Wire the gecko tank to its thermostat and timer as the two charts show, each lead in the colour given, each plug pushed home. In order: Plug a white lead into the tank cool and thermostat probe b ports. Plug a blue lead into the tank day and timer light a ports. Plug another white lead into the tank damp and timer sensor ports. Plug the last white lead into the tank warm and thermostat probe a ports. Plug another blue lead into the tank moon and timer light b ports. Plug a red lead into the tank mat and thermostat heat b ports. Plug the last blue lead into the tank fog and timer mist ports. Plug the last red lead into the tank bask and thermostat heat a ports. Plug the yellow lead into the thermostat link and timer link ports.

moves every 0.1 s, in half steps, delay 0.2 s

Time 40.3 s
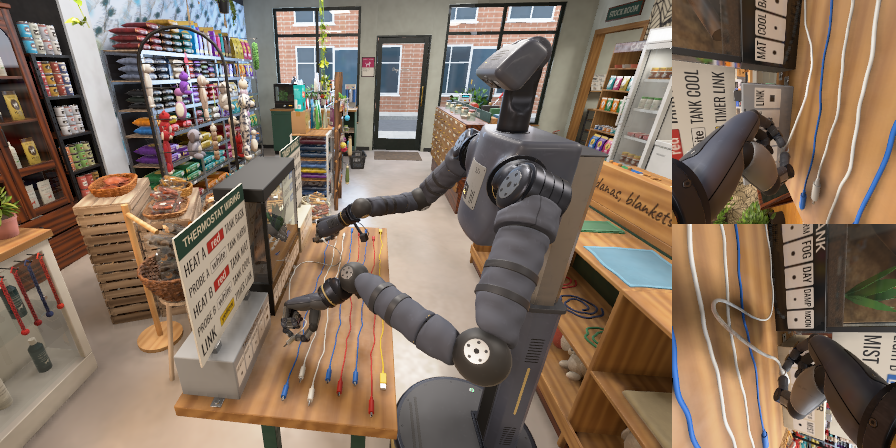C524 R487648537472577558410500457000t518535606i519557608m506544563r490541557l479541552e585616570 L473648407462577449580500440001t518465606i518443608m506456563r490459557l479459552e562611358

R499494403500464500500 L511496505500538500500t502486493i503513492r500498499
R497494404500464500500 L508494503500536500500t502484491i503514490
R493494402500464500500 L504492504502536500500t503483489i504516489
R489492403500464500500r500501500 L501492506502538500500t503481488i504518488
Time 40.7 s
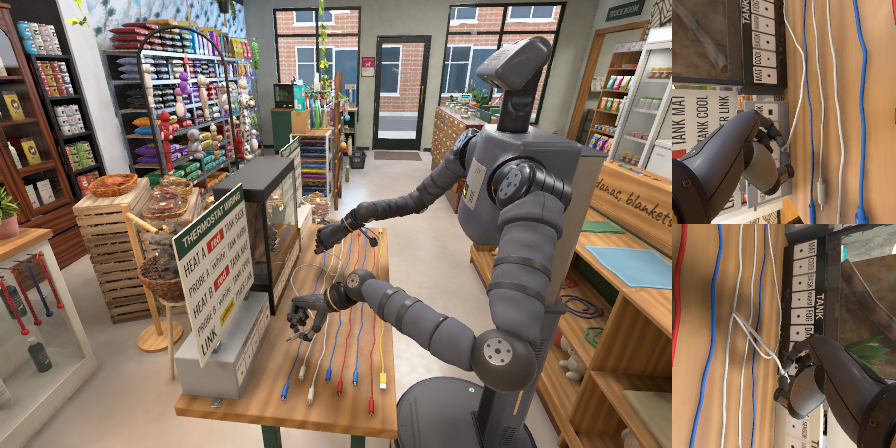C524 R487647512456577547428500431001t518535606i520557608m506545563r490542556l478542551e579618564 L475646409447576463557500418001t518465607i518443608m506455562r490457556l478458551e566601347

R485490405500464500500t501511494i501490494 L497492506500538500500t503480487i504518487
R481490405498464500500t501513493i501488493 L493490507500538500500t502479487i504519487
R477490406498464500500t502515491i502487491 L489490507500538500500
R473488406500464500500t502516490i502485490 L485490508500536498500
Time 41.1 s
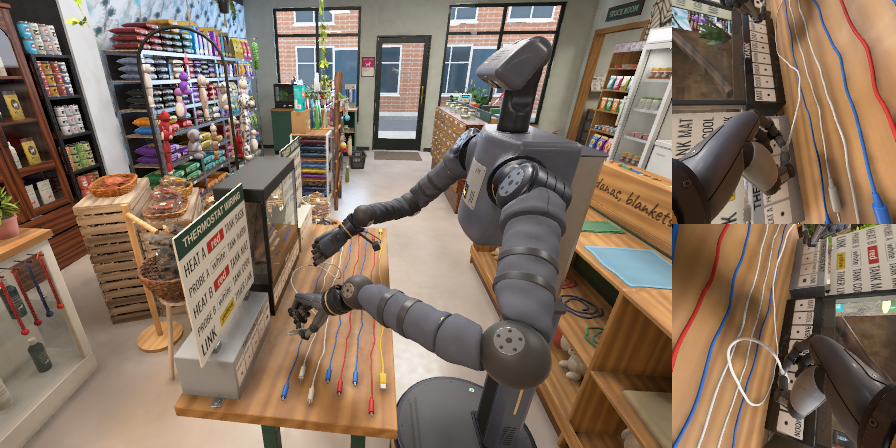C524 R484645493446576535446501416001t518535606i519557608m506545563r490543556l478542551e572618559 L475645411439576477535500406001t518465607i518443608m506455562r490457556l478458551e565594342

R468486411500464500500t503518489i503483488 L479488508500536498500
R464486415498466500500t503520487i504481487 L475486507500536500500
R466488427498472500500 L475486507500530500500
R469490441500476500500 L477488509502526500500t502482489i503517489
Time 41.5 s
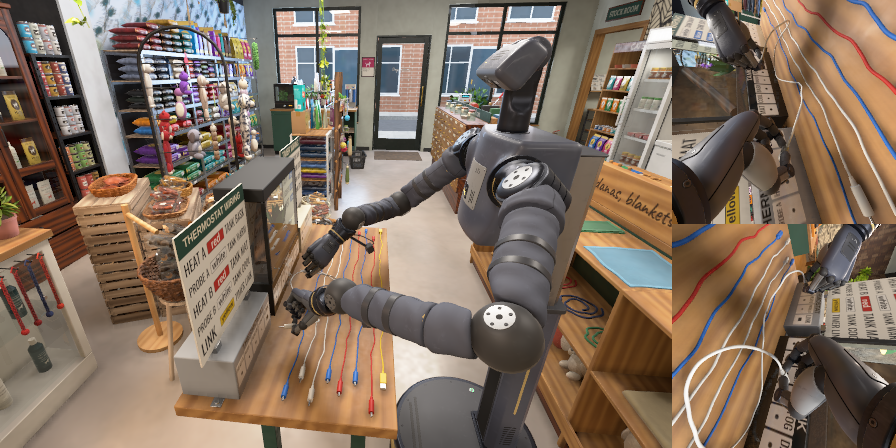C524 R476642469438576517474501403001t518535606i518557608m506545563r490543556l478542551e557612548 L470642413435576497505499400001t518465607i519443608m506455562r490457556l478458551e557582341

R477490460500482500500 L483490508502520500500t501487493i502513492m500500499r500499499l500499499
R485492476498490500500 L489492505500512500500t501490495i502510494
R493498489t503519488i504482488 L494496505500506500500i501510494
R498500496498498500500t502515491i503486491m500501499r500501499
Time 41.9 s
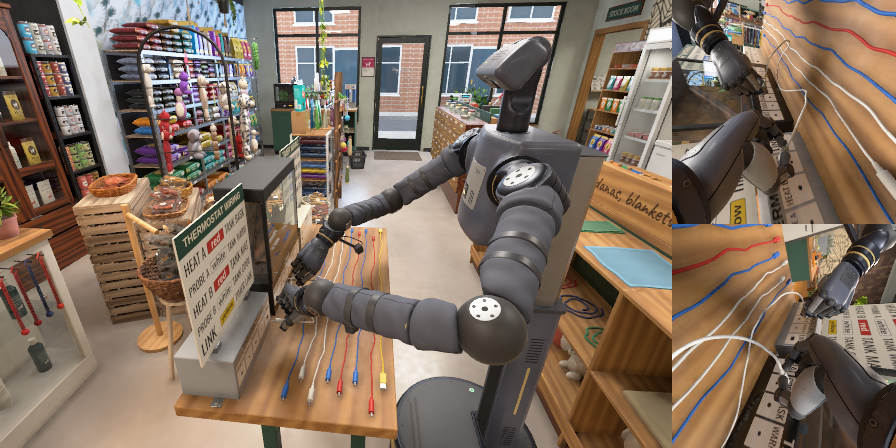C524 R470640459436576509487501401001t518535607i519557608m506545563r490543556l478542551e550608542 L465640415436576506490500400001t518465607i520443609m506455562r490456555l478458550e554582343

R500500500t502510494i502490494l500501499
Ri502491494l500500499
Rt501509495
hold
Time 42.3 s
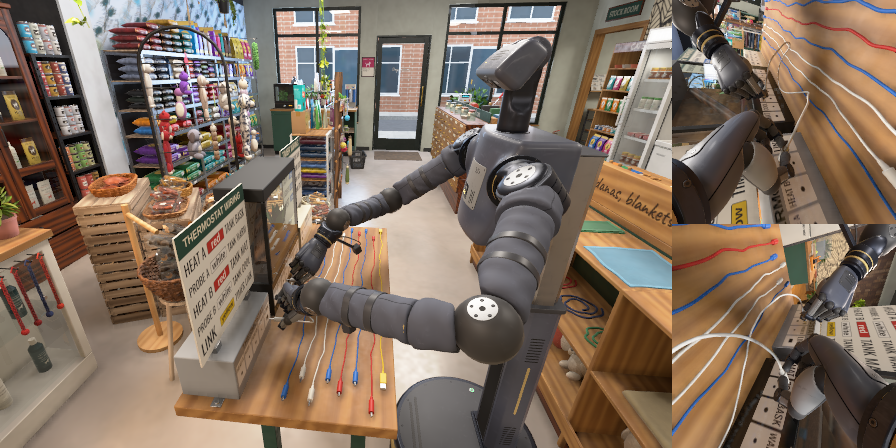C524 R470640459436576508488500401001t518535607i519557608m506546562r490544555l478542550e550607541 L465640415436576507489500401001t518465607i518443608m506455562r490456555l478457550e553583344

hold
R500506500500498500500 L500506500500502498500
R496514502 L496514500500504496500
R492522503502496500500 L492520501500504496500
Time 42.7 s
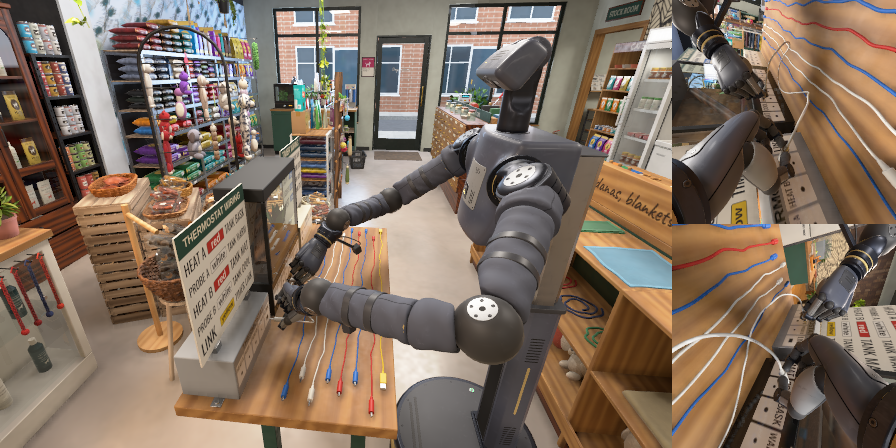C524 R470640459436576507488500401001t518535607i518557608m506546562r490544555l478542550e550607542 L465640415436576507489500401001t518465607i518443608m506455562r490456555l478457550e553583344

R490526501 L488526501499502494500
R488524501500496500500 L484526502500502496500
R488522501 L484522502498502496500
R488516501 L488516501498502498500
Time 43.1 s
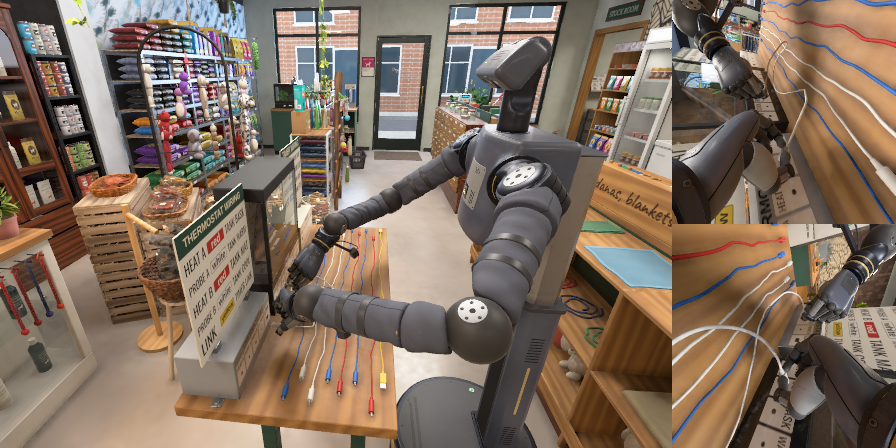C524 R468646459436576506491501400001t518535607i518557608m506546562r490544555l478542550e549607541 L463646416439579509486500401001t518465607i518443608m506455562r490456555l478457550e551586347

R490510501 L490510503
L494504503
hold
R500500502
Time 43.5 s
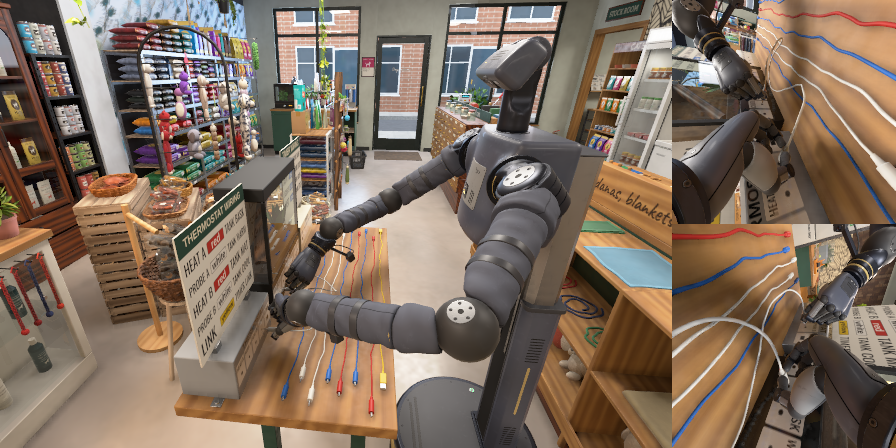C524 R465649459436576506492501400001t518535607i518557608m506546562r490544555l478542550e549607540 L461648416440580509485500401001t518465607i518443608m506455562r490456555l478457550e549588350

hold
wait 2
R498500500 L498500500
R496500500 L496500500
R494498499 L494500501
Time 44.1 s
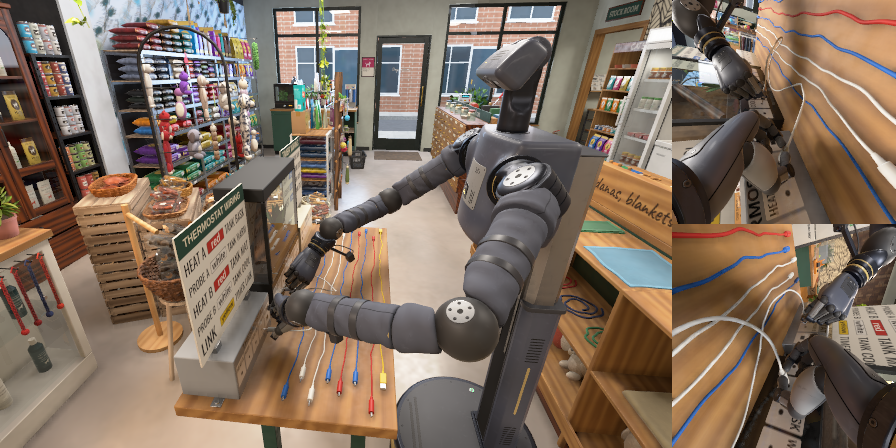C524 R465649459436576506492501400001t518535607i518557608m506546562r490544555l478542550e549607540 L460648416440579509485500401001t518465607i518443608m506455562r490456555l478457550e549588350

R492498501 L492500501
R494498501 L492500501
hold
L498498500t500488493i502511493m500500501r500501501l501501501
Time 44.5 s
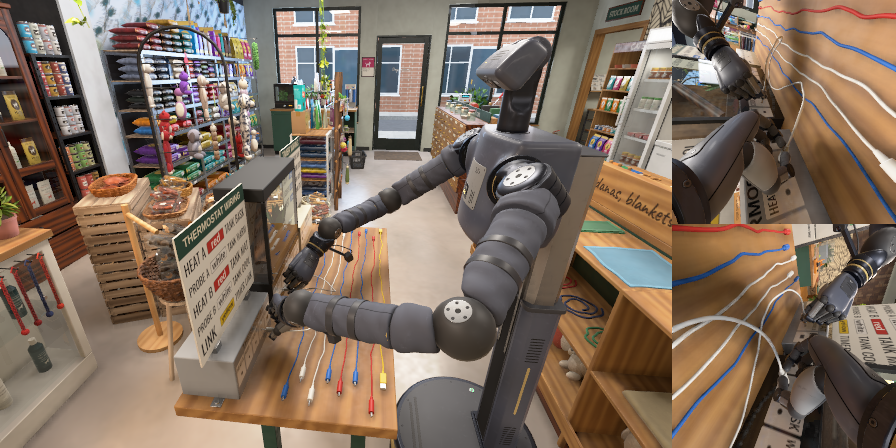C524 R464649459436576506492501400001t518535607i518557608m506546562r490544555l478542550e548606539 L459648416440580509485500401001t518465607i518443608m506455562r490456555l478457550e548589351

Lt501486492i503513492
Lt501484491i503514491
Lt502482489i504516489
R498502500 Lt502480488i504518488
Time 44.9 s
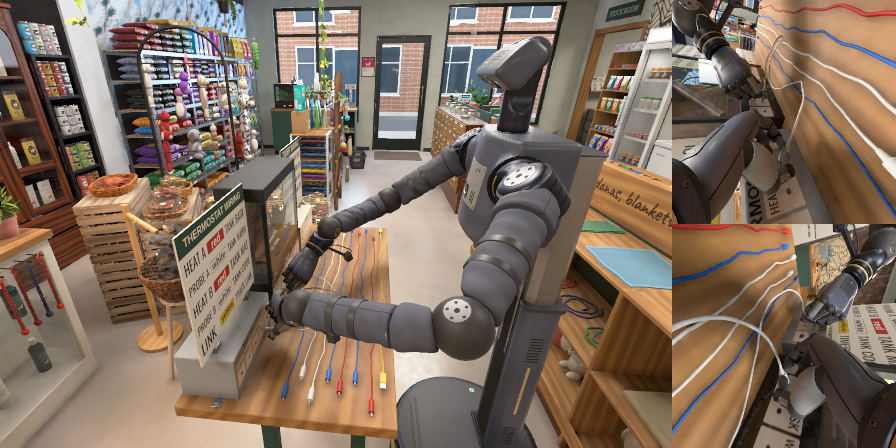C524 R464648459436576506492501400002t518535607i519557608m506546562r490544555l478542550e548606539 L459648416440579509485500401001t518465607i518443608m506455562r490457556l478458551e548589351

Lt502479486i504519486
Lt502480487i504518487
R498500502 Lt501482489i503516489
Lt500487492i502512492m500500499r499499499l500499499
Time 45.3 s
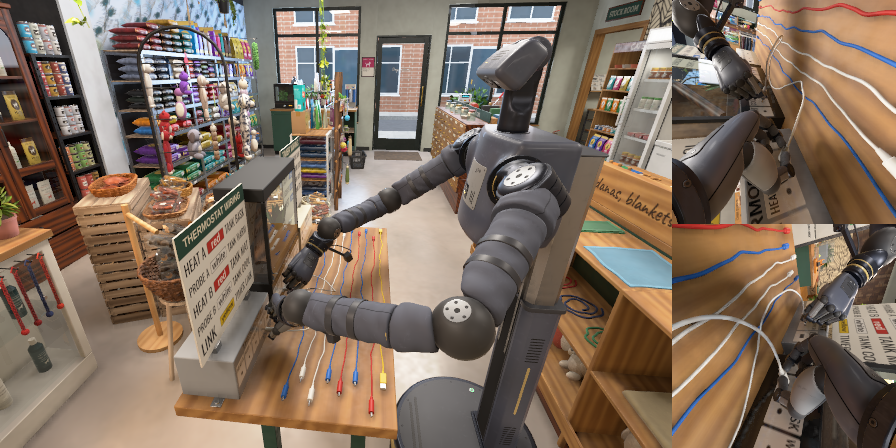C524 R464649459436576506492501400002t518535606i519557608m506546562r490544555l478542550e548606539 L459648416440579509485499401001t518465607i519443608m506455562r490457556l478458551e548589351

Lt500490494i501510494
Li501510494
R492500503 L494500503t501487493i501513492m500500501
R486502504 L488502503500500504500i503512493m500500501
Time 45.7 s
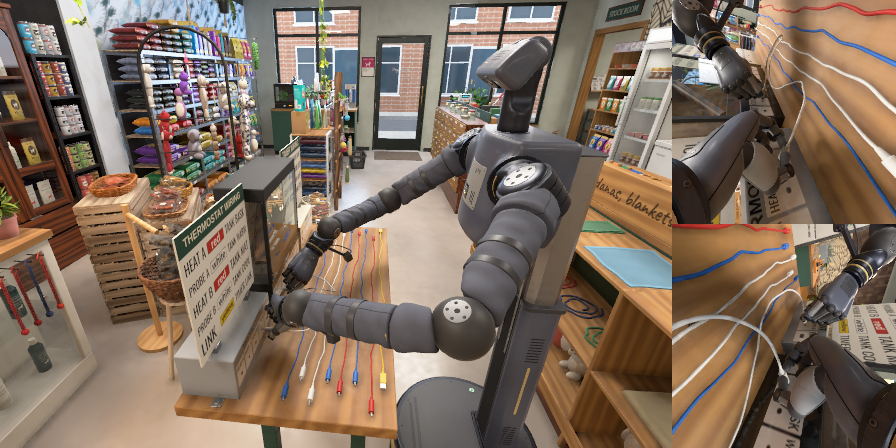C524 R464649459436576506492501400002t518535606i519557608m506546562r490544555l478542550e548606539 L459648416440579509485500401001t517465607i519443608m506455562r490456555l478458550e548589351

R486502504t500513493i502489493m500499501r499499500l500500501 L486500504501500506500l500501501
R486502504t501515492i503487492 L486502500501500508500t501484491i503514491
Rt501517490i503485490 Lt501482489i504516489
Rt501519488i504483489 Lt501480488i504518488
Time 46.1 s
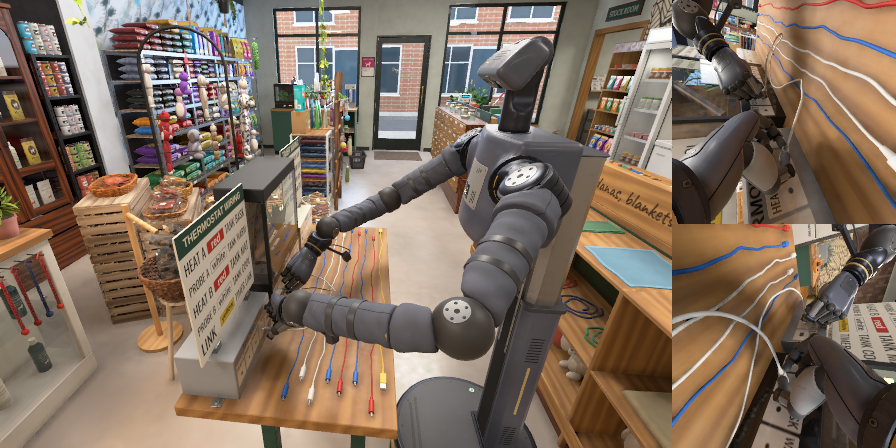C524 R462648460436576506492501400001t518535606i518557607m506545562r490543555l478542550e547606538 L458648416438578509485500401001t518465607i518443608m506455562r489456555l478458550e548589352

Rt501521487i504482488l501500500 Lt501478486i504520486
Rt502522486i504481487 Lt502477485i505520485
Rt501518489i503484490 Lt501481489i504517489
R496502500t500507497i501493497l500500501 L496500500t500492496i501507496
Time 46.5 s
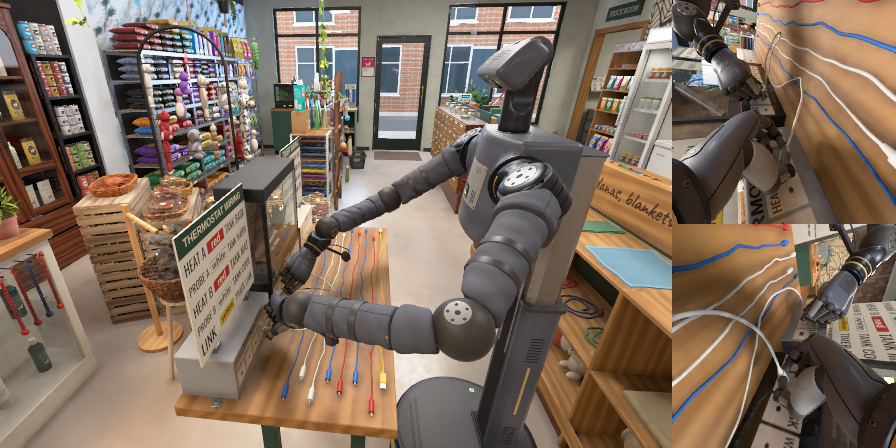C524 R462648460436576506492501400001t518535606i519557607m506545563r489543556l478542551e547605538 L457648416436576509485499401001t519465607i519443608m506455562r489456555l477458551e548590352

R498500502t500499500i500501500l499500500 L500500500t500501500i500499500
R500502502t500497500i499502500 Lt500502500i500498500
Rt500496500i500504499 L502502500t500504501i500496500
R502502500500502502500i500503500l501500500 L502502500500498502500t500504500
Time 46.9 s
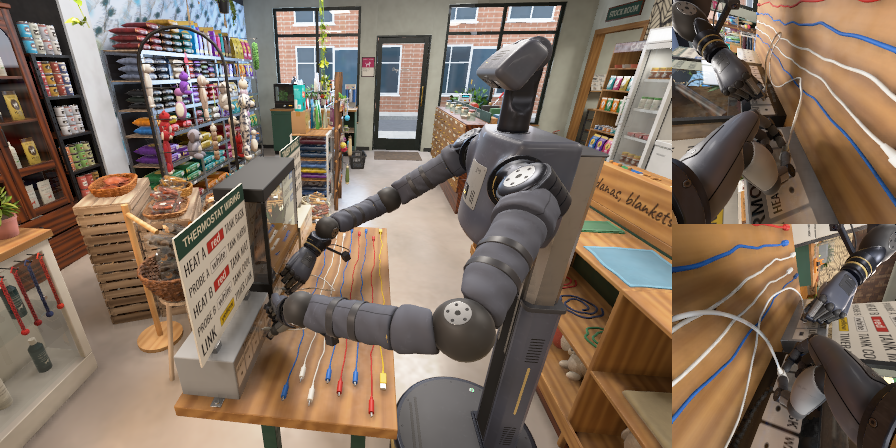C524 R462648460436576506492501400002t518534606i519558608m506545563r489543555l477542551e547606539 L457648416436576509485499401002t519466607i518442608m506455562r489456555l477458551e548590351

R506502497500504502500t500499500i500502500 L504504500500496504500i499497500
R506502497500504502500 L504504500500496504500t499500499i499498500m500501505r500501502l500500501
R504502498500504502500i500501500m500499505r501498503l500500503 L502504500m500501506r500501505l501502505
Rm500498507r501498506l501499504 L500502500502498500500m500500506r501503507l501501504
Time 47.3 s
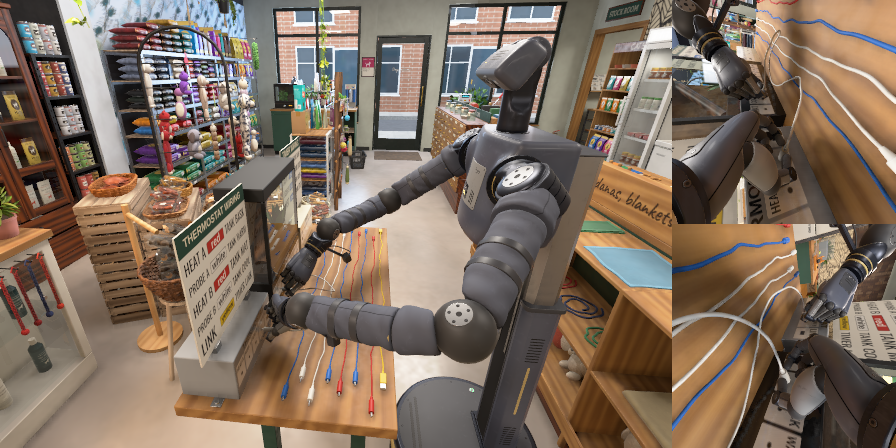C524 R463649460435576507490501401006t518532606i518561607m506545563r489543555l477542551e548607538 L458649416435575508487499401008t519470607i518439608m506455563r489456555l477458551e549590351

Rm500498508r500499505l501498506 Lm500500506r500501504l501502506e498494498
Rt499500500i499501500m500500506r500499503l501499503 L502500500500500500500m500500502r500500502l501501504
Rm500501504r500501504l501498504 Lm500500502r500501503l501501504
Rm500501503 Lm500500502r500502504
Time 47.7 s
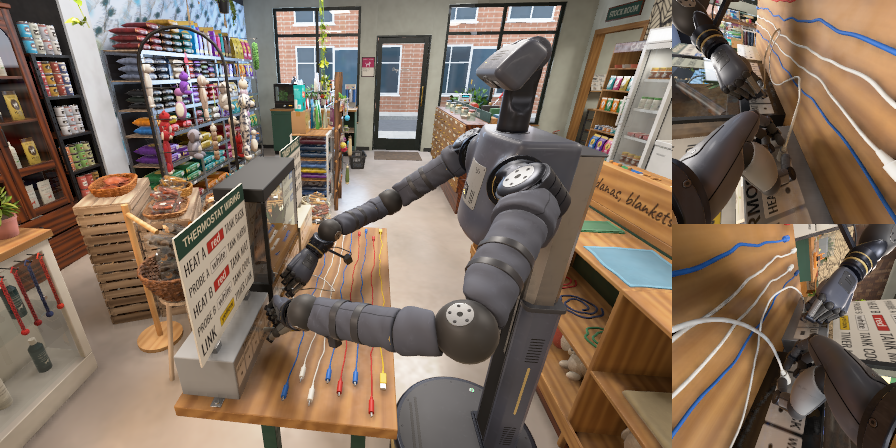C524 R463649460435575508488501401005t518532606i518562607m506543571r490541561l478540556e549608538 L458649416434575508488500401007t518469606i518438608m506456571r490459562l478461557e549589350

Rr500501503l501499503 L500500500
Rt500505500i500495500r500499503 Lt500495500i501506500m500501503r500500502
hold
hold
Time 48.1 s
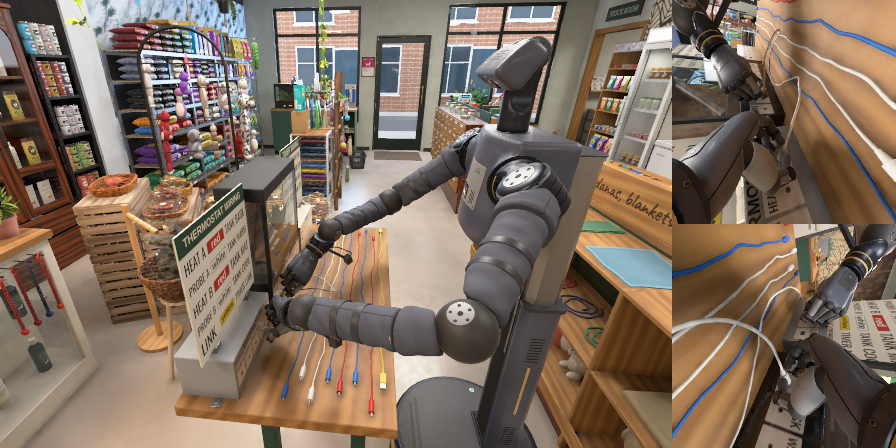C524 R463649460435575508488501401006t517532606i518563607m506543574r490542564l479539559e549608538 L458649416434575508488500401006t518468606i518438608m506456573r490460565l479461559e549589350

Rt500497500i500499500 Lt500500499i500503498
Rt501505496i501493496m500500499r500500499l500500499 Lt501491494i502511493m500499498r500500498l500500498
Rt502513491i503486491m500500497r500500497l500500498 Lt502483489i504517488m500500497r500500497
Rt503521487i504482487l501500497 Lt503480487i505519486m500500497l501500497
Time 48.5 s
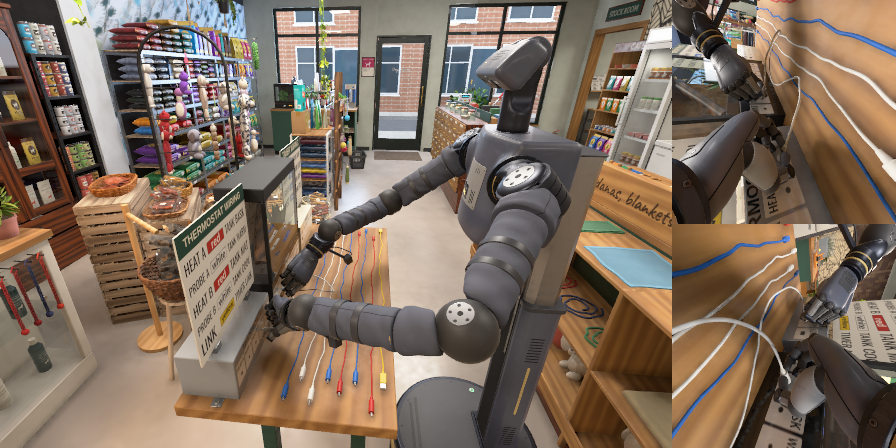C524 R463649460435575508488501401002t517534607i518559608m506543574r490540566l479539559e549608538 L458649416434575508488500401001t518466606i518442608m506457574r490460566l479461560e549589350

Rt503519488m500500497r500500497 Lm500500497r500500497l501499497
Rt502517490i503483489m500500497r500500497l501501497 Lt502481488i504520487m500500497r500500497
Rt501513493i502487492m500500497r500500497 Lt501485492i503516491m500500497l501500498
R500500500t501509496i501490495m500500497r500500497l500500498 Lt501490495i503512494m500500497r500500497l500500498
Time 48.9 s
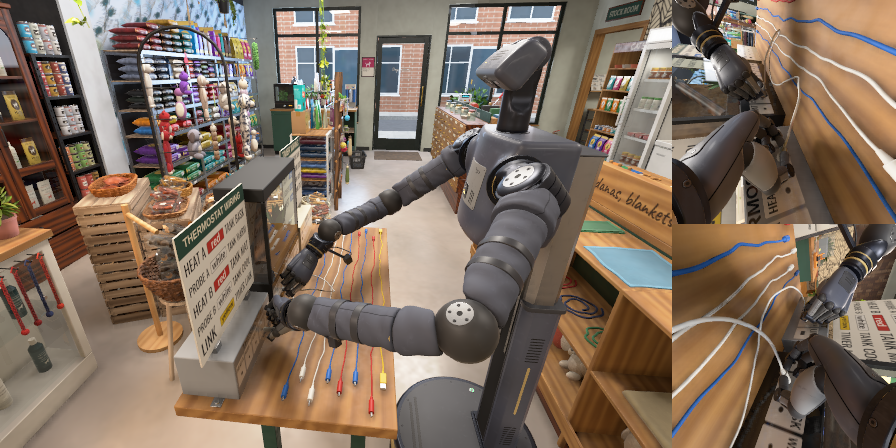C524 R463649460435575508488501401000t518536606i519558607m507543570r490540563l479539557e549607538 L458649416434575508488500401000t518465606i518442608m506457570r490460562l479460556e549589350

R496500500m500500497r500500497l500500498 L498498500t501491495i502510494m500500497l500500498
R494500501t501511494i500489493m500500497l500500498 L496500500t501490494i500511493m500500497r500499497l500500498
R488498503t502513493i503486492m500500497r500501497l500501498 L490500501t501491495i496507495m500500497r500499497l500499498
R486500504t502516491i503485490m500500497l500501498 L486500502t502489494i498510494l500499498
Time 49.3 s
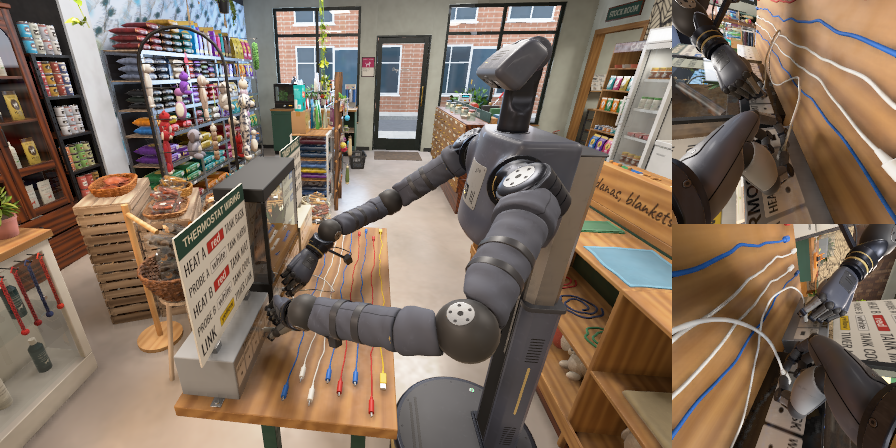C524 R463649460435575508488501401000t518535606i518558608m507544567r491540559l479540554e549607538 L458649416434575508488500401000t517464606i523445607m507457566r490460559l479460554e549589350

R486502504t502518490i503483489m500501498 Lt503487493i500512493m500499498r500499498
Rt502520488i504481487r499501499l500501499 Lt504485492i503514492l500499499
Rt502520487m500501499 L486496498t504483490i504516490m500499499r499498499
Rr499501499 Lt504481489i504517489
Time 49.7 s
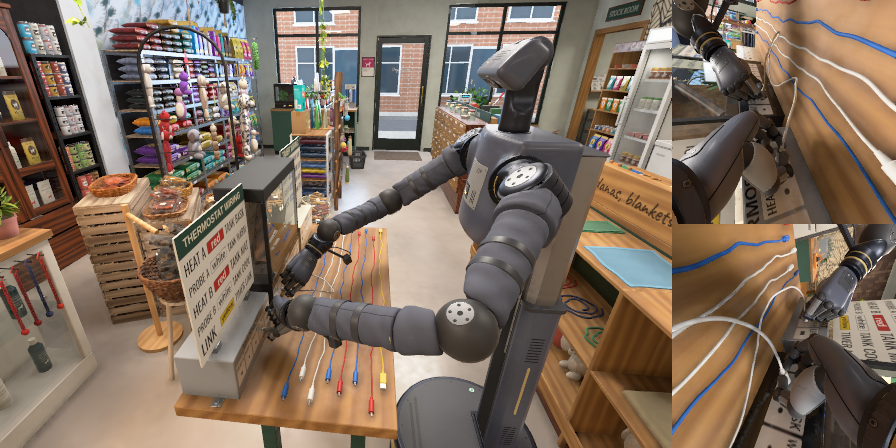C524 R462649459435575508489501401001t519536606i518558607m507544563r490541557l479541551e548607537 L458649416435575508487500401000t517464605i519444607m507456563r490459556l478459551e549590351

Rr500501499 Lt504480488i504518488
L486496500
hold
hold
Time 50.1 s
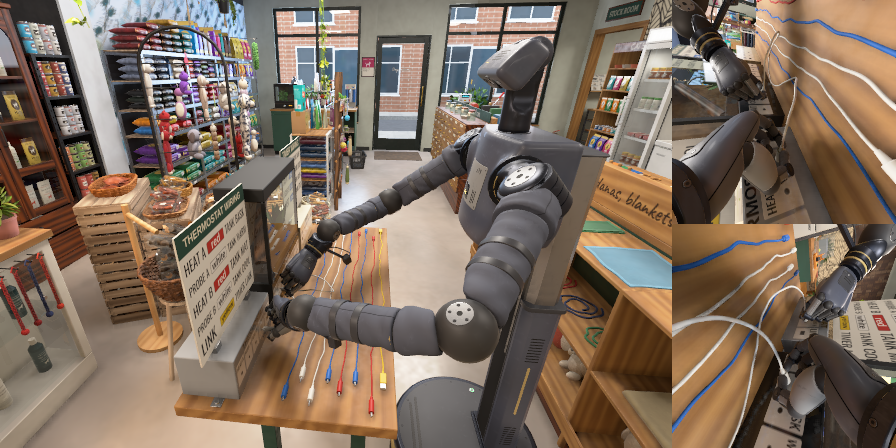C524 R462649459435575508489501401001t519536606i519558607m507545563r490542556l478541551e548607537 L458649416435575508487500401000t518463605i519444607m507455563r490457556l478458551e549590351

hold
hold
hold
hold
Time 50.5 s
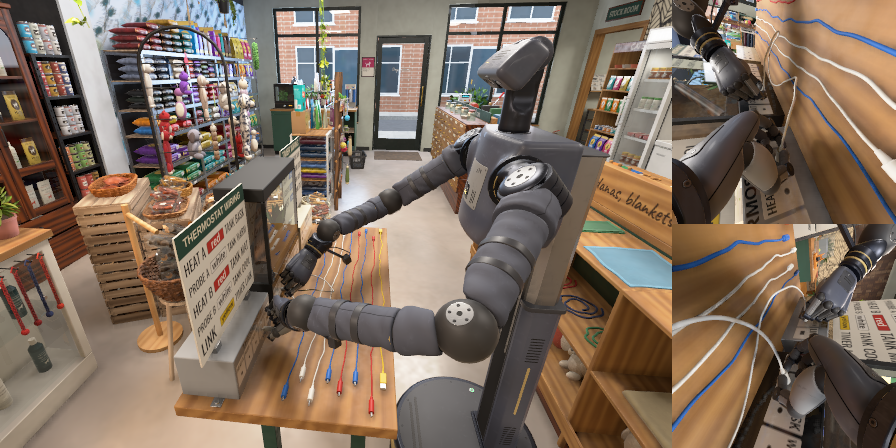C524 R462649459435575508489501401000t520536606i519557607m507545563r490542556l478541551e548607537 L458649416435575508487500401000t518463605i519444607m507455563r490457556l478458551e549590351

hold
hold
hold
hold
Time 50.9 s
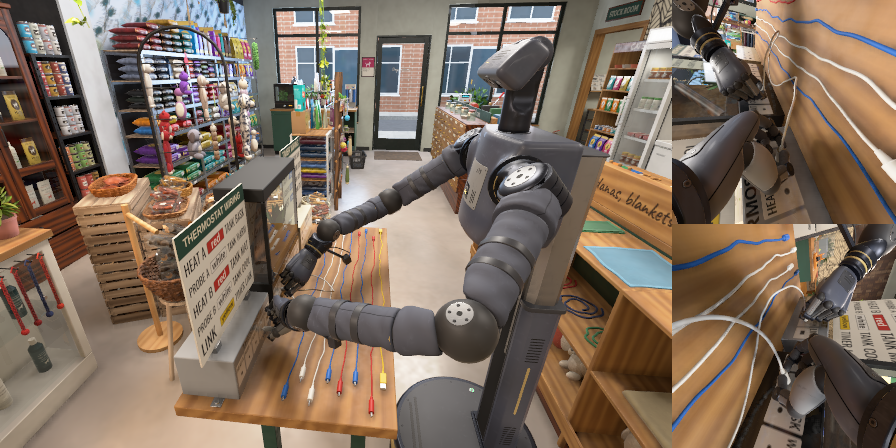C524 R462649459435575508489501401000t520536606i519557607m507545563r490542556l478541551e548607537 L458649416435575508487500401000t518463605i519444607m507455563r490457556l478458551e549590351

R496500502t499512493i502489494 L494498499t502489495i502511494
R500500502t500501500i500499500 L500498500500500500500t500499500i500501500
Rt500499500i500501500 L500498500t500502500i500499500
R500500500t501497500i500503500 Lt499506502i500494502
Rt501497500 Lt499506501i499494501
Rt500498500 Lt499504501
